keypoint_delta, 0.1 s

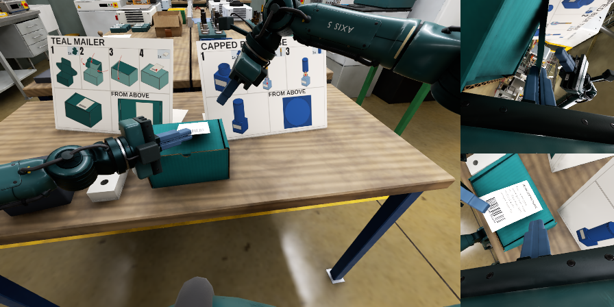R -18 226 471, -56 83 8, 14 0 99, 0. L -100 267 378, 77 12 63, -6 -97 25, 0. Base. Camera 408, 0 65 76, 100 0 0

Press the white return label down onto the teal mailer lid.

R463517497500500500500500500 L501512496500504499500496501 B500500500
